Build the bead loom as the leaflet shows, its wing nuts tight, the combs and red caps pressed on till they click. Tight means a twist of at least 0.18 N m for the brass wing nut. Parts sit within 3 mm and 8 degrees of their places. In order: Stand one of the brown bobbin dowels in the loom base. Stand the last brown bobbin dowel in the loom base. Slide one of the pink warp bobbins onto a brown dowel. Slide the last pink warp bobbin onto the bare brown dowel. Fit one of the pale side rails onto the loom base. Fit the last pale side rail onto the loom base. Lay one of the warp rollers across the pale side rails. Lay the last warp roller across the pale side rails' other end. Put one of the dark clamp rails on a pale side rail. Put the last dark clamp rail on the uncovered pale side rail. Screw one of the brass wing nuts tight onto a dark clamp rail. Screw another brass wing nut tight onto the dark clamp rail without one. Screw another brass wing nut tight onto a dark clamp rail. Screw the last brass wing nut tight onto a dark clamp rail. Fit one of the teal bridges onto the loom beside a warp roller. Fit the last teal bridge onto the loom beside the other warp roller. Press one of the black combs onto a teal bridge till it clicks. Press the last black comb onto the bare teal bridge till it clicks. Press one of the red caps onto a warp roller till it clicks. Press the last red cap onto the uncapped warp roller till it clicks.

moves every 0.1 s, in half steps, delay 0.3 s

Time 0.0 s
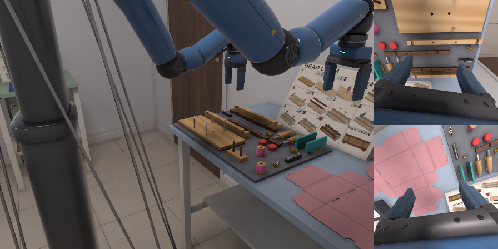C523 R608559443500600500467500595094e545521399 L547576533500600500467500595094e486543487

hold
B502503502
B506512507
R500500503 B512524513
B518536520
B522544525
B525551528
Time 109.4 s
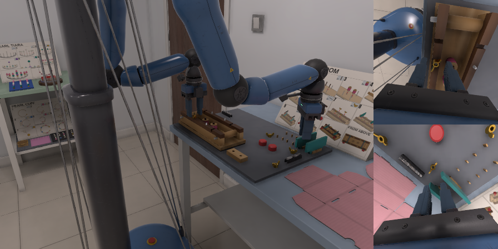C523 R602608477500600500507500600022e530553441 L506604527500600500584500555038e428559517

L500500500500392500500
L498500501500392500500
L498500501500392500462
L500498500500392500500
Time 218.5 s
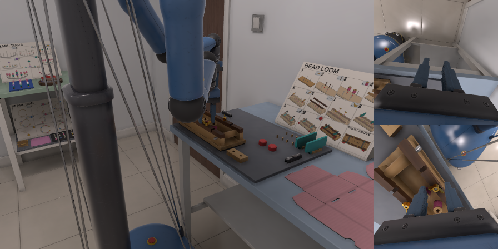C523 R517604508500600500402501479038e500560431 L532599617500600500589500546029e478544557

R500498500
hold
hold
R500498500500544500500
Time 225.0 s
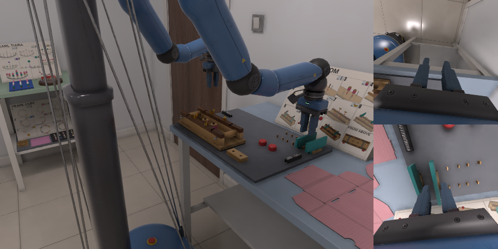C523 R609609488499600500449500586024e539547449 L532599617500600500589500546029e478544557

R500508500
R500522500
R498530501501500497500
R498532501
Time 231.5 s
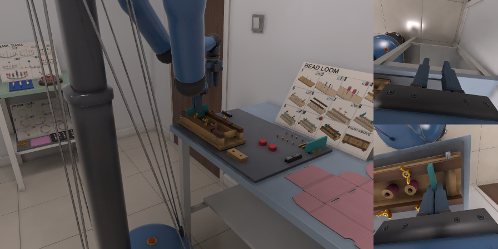C523 R509606543500600500449500586007e502552463 L532599617500600500589500546029e478544557

hold
R500496500
R501476497
R508454494
R532444480
R559446465
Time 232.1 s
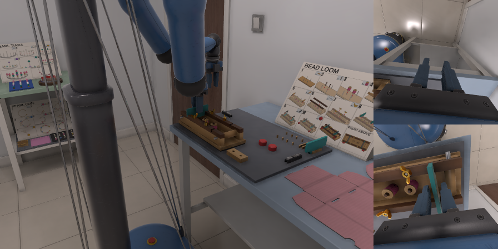C523 R509606543500600500449500586024e502552463 L532599617500600500589500546029e478544557

R577466452
R589488446
R594506441
R594512441
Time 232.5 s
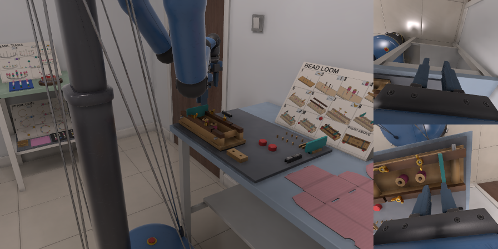C523 R518594537500600501449500586024e505554459 L531599617500600500589500546029e478544557

R594514441
R595514443
R593514444
R593514444
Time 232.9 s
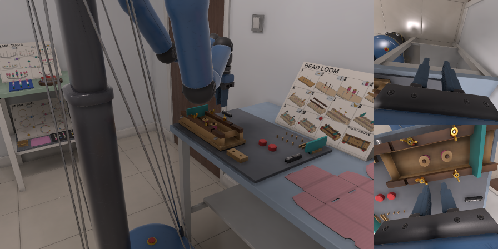C523 R539595524500600500449500586024e510556452 L532599617500600500589500546029e478544557

R595514443
R595514443
R595514443
R593514444
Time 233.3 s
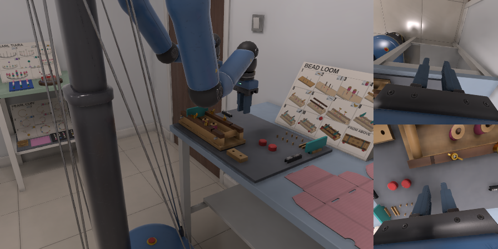C523 R560598512500600500449500586024e515556448 L532599617500600500589500546029e478544557

R593514444
R592514442
R595512443
R593512444
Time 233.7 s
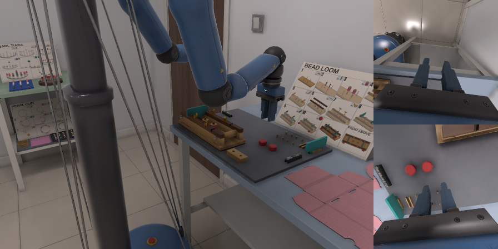C523 R580602499500600500449500586024e523554446 L532599617500600500589500546029e478544557

R591516445
R586518447
R566518462
R541518476
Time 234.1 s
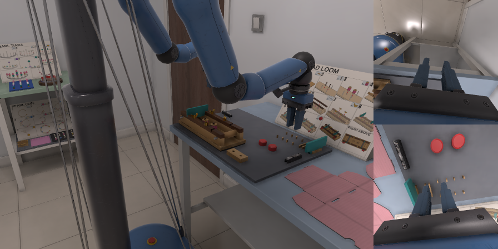C523 R599604488500600500449500586024e531552446 L532599617500600500589500546029e478544557

R519510489
R505502497
hold
hold
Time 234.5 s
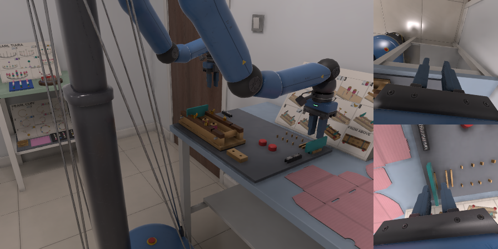C523 R614609479500600500449500586024e541547446 L532599617500600500589500546029e478544557

hold
hold
hold
hold
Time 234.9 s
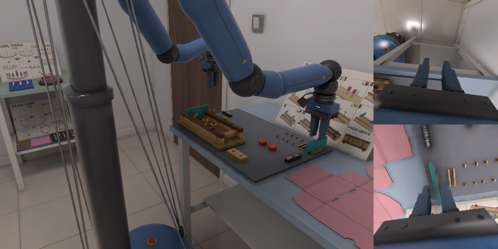C523 R614609479500600500449500586024e541547446 L532599617500600500589500546029e478544557

hold
R501514502
R501530502
R501532502
R502528499
R500516500
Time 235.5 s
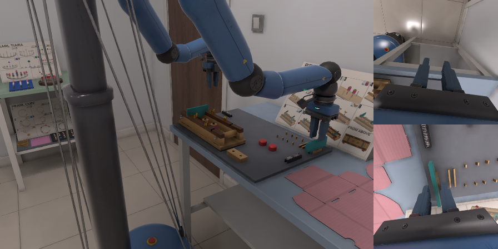C523 R614612479500600500449500586024e542547446 L532599617500600500589500546029e478544557

hold
R500500500
R500500500500500500476
hold
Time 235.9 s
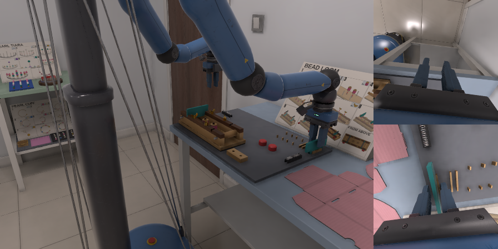C523 R614616479500600500449500586024e542547446 L532599617500600500589500546029e478544557

hold
hold
hold
hold
hold
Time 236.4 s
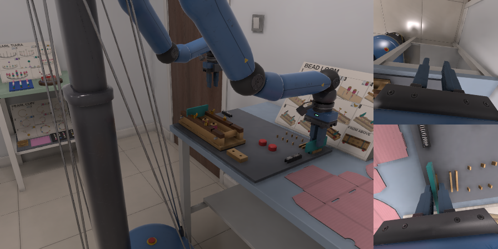C523 R614617479500600500449500586008e542546446 L532599617500600500589500546029e478544557

hold
R500478500
R497458499
R486450502
R470454508
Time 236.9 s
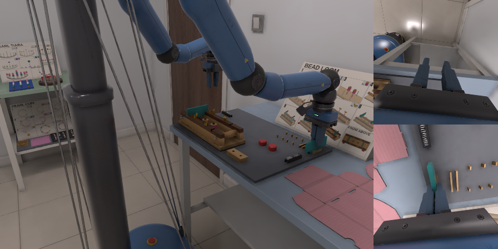C523 R614617479500600500449500586007e542546446 L532599617500600500589500546029e478544557

R444462518
R418472524
R404480526
R400486528
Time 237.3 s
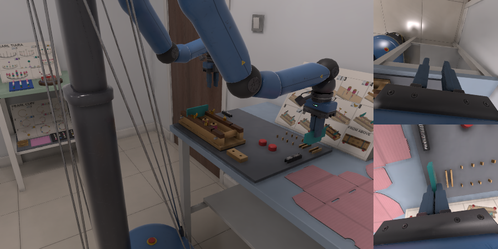C523 R611607480501600500449500586007e539549445 L532599617500600500589500546029e478544557

R401488530
R401490530
R401492530
R401492530
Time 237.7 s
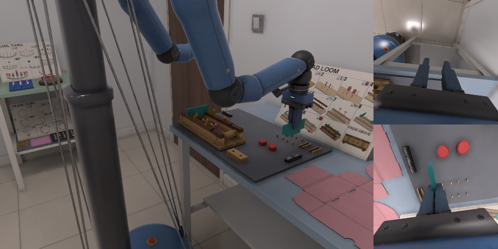C523 R592602486501600500449500586007e525555443 L532599617500600500589500546029e478544557

R400490528
R400490528
R399492531
R401494530
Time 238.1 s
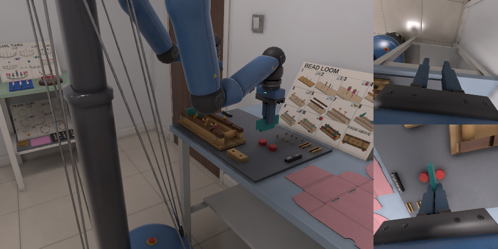C523 R570599493501600500449500586007e512558439 L532599617500600500589500546029e478544557

R405496528
R413498527
R436506520
R461512512
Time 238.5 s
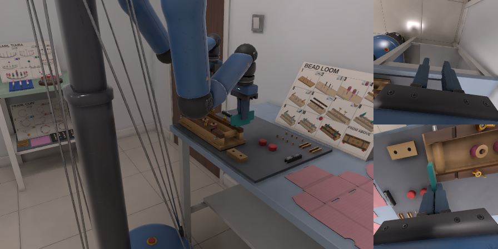C523 R548597499501600500449501586007e504559435 L532599617500600500589500546029e478544557

R483510506
hold
hold
hold
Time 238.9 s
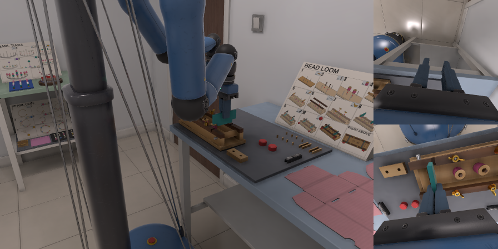C523 R533599503501600500449500586007e502560432 L531599617500600500589500546029e478544557

R498508501
R498516501
R500516500
R500516500
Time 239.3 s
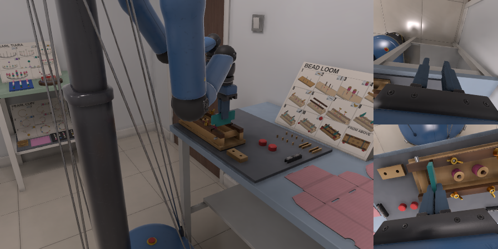C523 R533599503500600500449500586007e502560432 L532599617500600500589500546029e478544557

R499516498
R500514500
R500508500
hold
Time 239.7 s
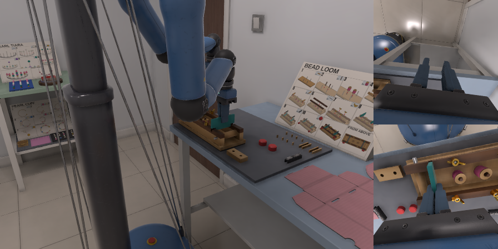C523 R533603504500600500449500586007e501560432 L532599617500600500589500546029e478544557

hold
hold
R498506501
R498512501
R500510500
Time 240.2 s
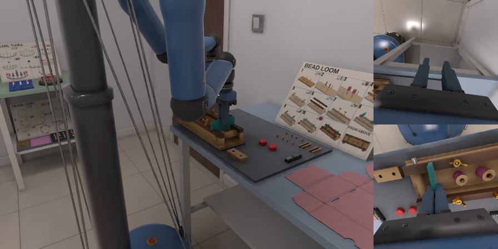C523 R533605503500600500449500586007e501560431 L532599617500600500589500546029e478544557

hold
hold
hold
R500502500500500500517
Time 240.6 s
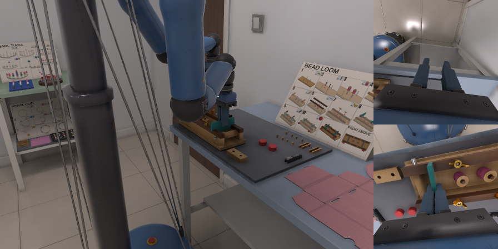C523 R533606503500600500449500586007e501560431 L531599617500600500589500546029e478544557

R500500500
hold
R500496500
R502476499
R506454495500500500505
R524444482502500499500
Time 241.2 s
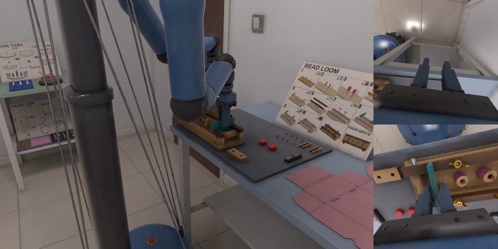C523 R533606503500600500449500586024e501560431 L532599617500600500589500546029e478544557

R546448467
R566474453
R581504443498500501500
R586524439
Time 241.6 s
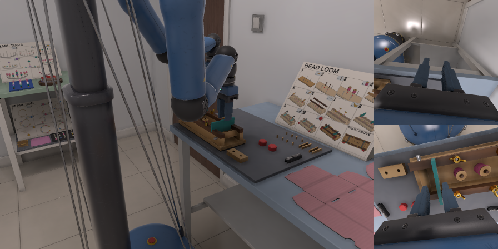C523 R537596501501600501449499586029e502560432 L531599617500600500589500546029e478544557

R587534440
R585540441
R585540441
R584540439
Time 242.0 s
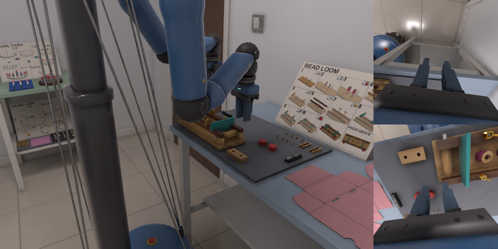C523 R552596490500600501449499586029e503560431 L532599617500600500589500546029e478544557

R585540441
R583542442
R579542446
R558536459
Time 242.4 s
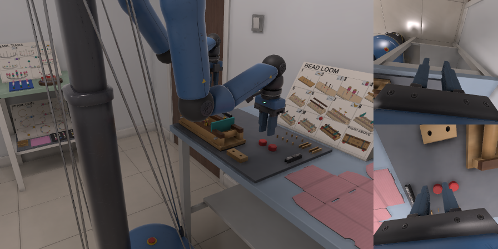C523 R571605477499600501449499586029e506560431 L532599617500600500589500546029e478544557

R536528474
R519516489
hold
R500500500
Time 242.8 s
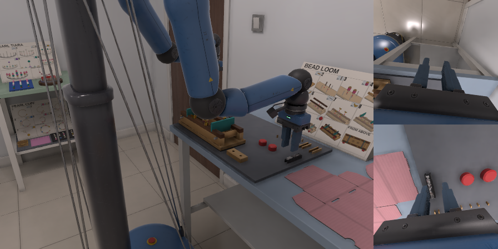C523 R588615465500600501449499586029e515558433 L532599617500600500589500546029e478544557

hold
R500502500
R500514500
R501526502
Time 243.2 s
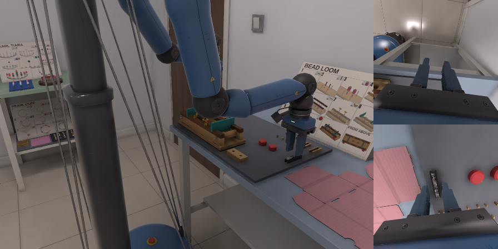C523 R589616464500600500449500586029e515558433 L532599617500600500589500546029e478544557

R500530500
R500528500
R500516500
R500504500
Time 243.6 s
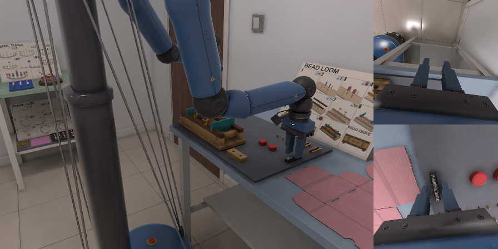C523 R589619464500600500449500586029e515558433 L532599617500600500589500546029e478544557

hold
R500500500500500500471
hold
R500498500
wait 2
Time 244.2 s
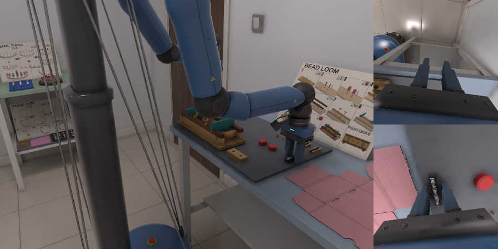C523 R589623464500600500449500586029e516558433 L532599617500600500589500546029e478544557

hold
hold
hold
R491484504
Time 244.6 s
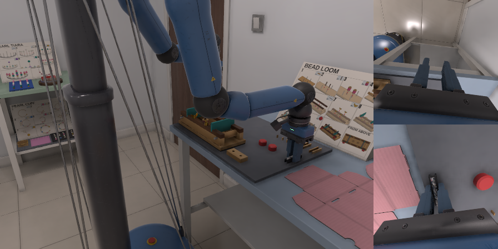C523 R590623464500600500449500586014e516558433 L532599617500600500589500546029e478544557

R480468514
R458462529
R438460541
R424462550
R421466554
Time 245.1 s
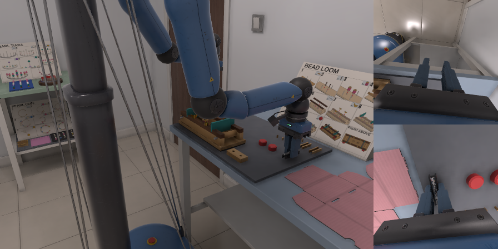C523 R586618467500600500449500586014e514558433 L532599617500600500589500546029e478544557

R421468556
R421468556
R420468554
R418470555
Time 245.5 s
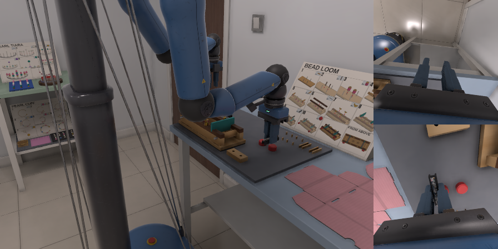C523 R570610478501600500449500586014e506560431 L531599617500600500589500546029e478544557

R419470557
R421470556
R423472553
R429478550
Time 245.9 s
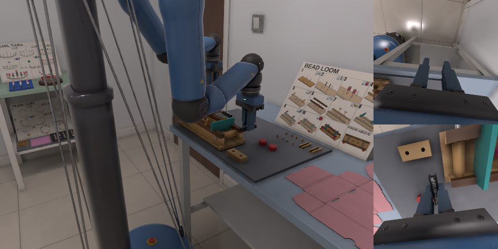C523 R550602492501600500449500586014e501560430 L532599617500600500589500546029e478544557

R446492540
R467502525
R486504511
hold
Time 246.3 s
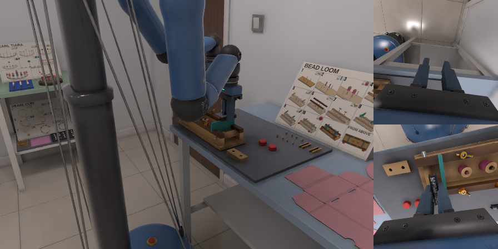C523 R535598502501600500449500586014e501560432 L532599617500600500589500546029e478544557

hold
R499506498
R497512499
R498514501
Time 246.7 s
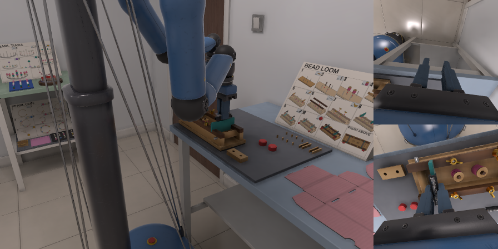C523 R533599503500600500449500586014e501560432 L532599617500600500589500546029e478544557

R500510500
R500508500
hold
hold
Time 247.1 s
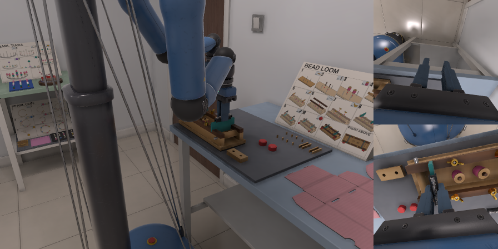C523 R533601503500600500449500586014e501560432 L532599617500600500589500546029e478544557

hold
R500506500
R500514500
R499518498
R499524498
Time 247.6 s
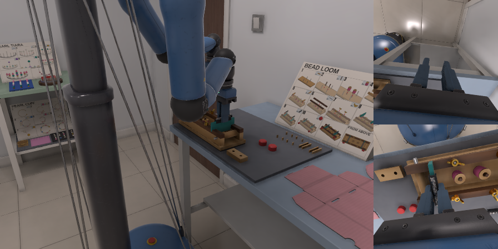C523 R533602503500600500449500586014e501560432 L532599617500600500589500546029e478544557

R500524500
hold
R500516500
R499508498
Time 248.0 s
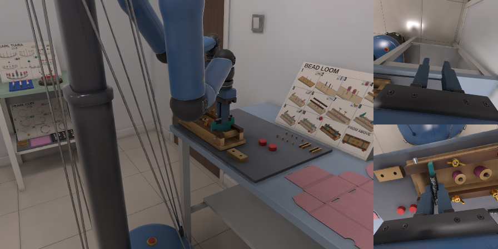C523 R533602503501600501449500586014e501560432 L531599617500600500589499546029e478544557

R499506498
hold
hold
R500498500
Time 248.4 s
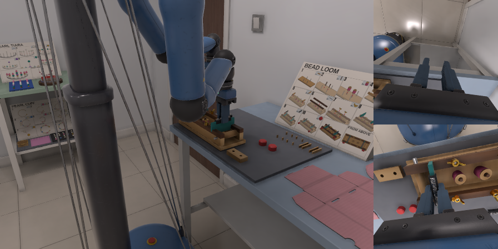C523 R533603503501600501449500586014e501560431 L531599617500600500589500546029e478544557

R500490500
R500490500
hold
hold
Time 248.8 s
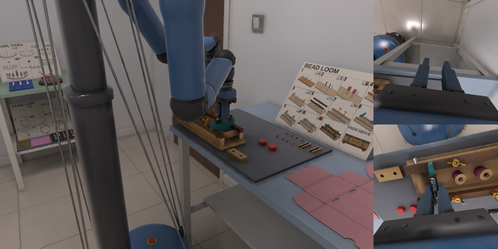C523 R533602503500600501449500586014e501560431 L531599617500600500589500546029e478544557

hold
hold
R500506500 L503492492
R500510500500500500515 L507486479
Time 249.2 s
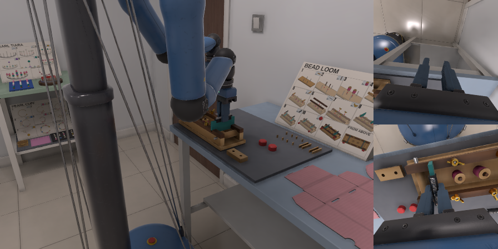C523 R533601503500600500449500586014e501560432 L532599617500600500589500546029e478544557

R499506498 L516498455
L522514431
L526528416
R500498500 L530534410
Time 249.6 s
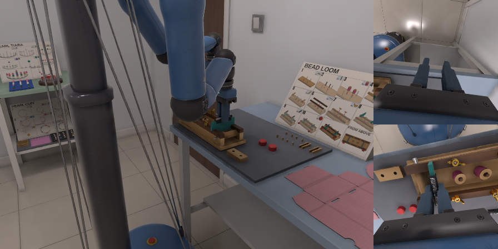C523 R533602503500600500449500586014e501560432 L532598615500600500589500546029e478545556

R501486502500496500500 L531538407
R504472503500490500500 L530540410
R507470505500482500500 L527542414
R510476506500472500503 L526542421
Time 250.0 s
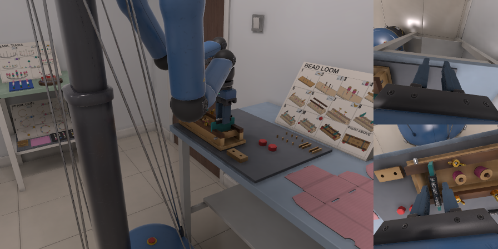C523 R533602503500600500449500586029e501560432 L539604595500600501589500546029e476550544

R512482507500468500500 L520536441
R515486508500466500500 L511526463
R512490507498464501500 L505514482
R512492507498464501500
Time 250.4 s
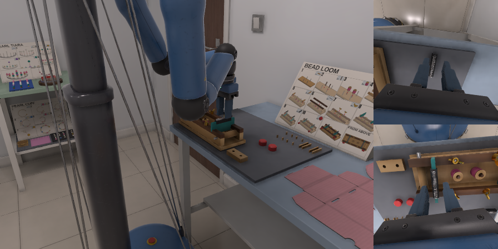C523 R534597504500600500437500578032e502560434 L544612579500600501589500546029e476552538

R513492509500466500500 L500500500
R512492507501466497500
R512494507501466497500
R513494509502464499500
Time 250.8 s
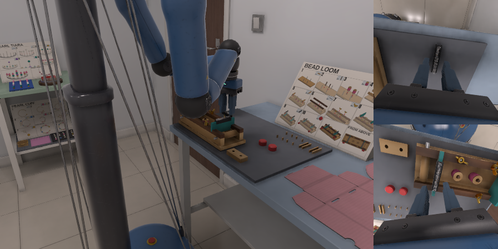C523 R538594506500600500417500555032e504559438 L546616574500600500589500546029e475553536

R515496508500464500500
R514498506500466500500
R512498507500466500500
R512496507500466500500
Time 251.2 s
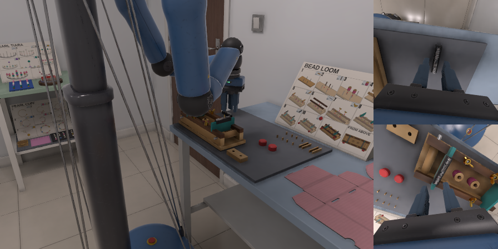C523 R541593508501600501405500531032e506559440 L546616573500600500589500546029e475553536

R512496507499466498500
R512498507499464498500
R512498507500464500500
R513496509500466500500
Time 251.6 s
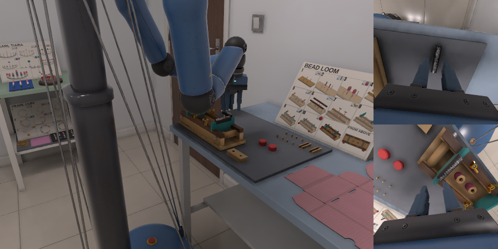C523 R543592510500600501400500508032e507558442 L546616574500600500589500546029e475553536

R513498509500466500500
R512500507498466501500
R512500507498466501500
R512502507500468500500
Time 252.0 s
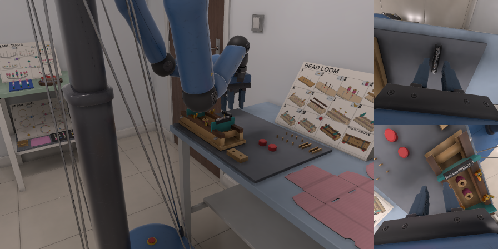C523 R547592512500600501403501477032e509557445 L546616574500600500589500546029e475553536

R509506505500476500500
R505506502500484500500
R503504501
hold
